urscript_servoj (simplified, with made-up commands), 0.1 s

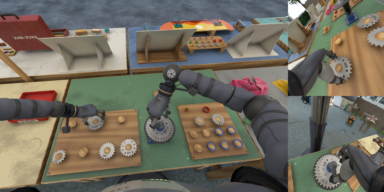R joints 52 35 -68 101 101 -92 -65, 350 -101 179, -21 -14 -97, -65 76 3, 31, tips 16 15 107, 16 79 107, 6 44 74, -10 41 65, -22 39 59. L joints 83 51 -138 92 -17 13 80, 451 245 40, 1 -1 -100, -36 93 -2, 75, tips 15 -1 125, 24 -89 126, 6 -93 126, -10 -42 58, -22 -41 53. Torso joints 849. Base. Head -5 55. Camera 122 -6 721, 57 -4 -82, -8 -100 0
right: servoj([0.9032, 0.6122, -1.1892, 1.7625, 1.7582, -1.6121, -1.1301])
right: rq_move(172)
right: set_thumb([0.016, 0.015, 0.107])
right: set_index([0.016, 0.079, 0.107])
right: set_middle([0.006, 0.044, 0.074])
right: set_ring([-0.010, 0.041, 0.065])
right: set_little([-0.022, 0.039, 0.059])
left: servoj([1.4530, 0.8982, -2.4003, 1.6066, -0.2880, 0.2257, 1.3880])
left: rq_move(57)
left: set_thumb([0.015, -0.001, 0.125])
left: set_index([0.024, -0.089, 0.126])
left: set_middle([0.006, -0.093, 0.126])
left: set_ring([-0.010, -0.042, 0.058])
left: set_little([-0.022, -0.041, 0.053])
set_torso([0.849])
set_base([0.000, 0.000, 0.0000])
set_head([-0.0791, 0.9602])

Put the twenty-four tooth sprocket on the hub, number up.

right: servoj([0.9269, 0.6173, -1.1697, 1.7883, 1.7878, -1.6350, -1.0944])
right: set_ring([-0.010, 0.040, 0.066])
right: set_little([-0.021, 0.039, 0.059])
left: servoj([1.4461, 0.9016, -2.3943, 1.6043, -0.2877, 0.2282, 1.3837])
left: rq_move(96)
left: set_thumb([0.016, -0.016, 0.125])
left: set_index([0.023, -0.081, 0.126])
left: set_middle([0.006, -0.084, 0.125])
left: set_ring([-0.011, -0.043, 0.057])
left: set_little([-0.022, -0.042, 0.051])
set_base([0.000, 0.000, -0.0003])
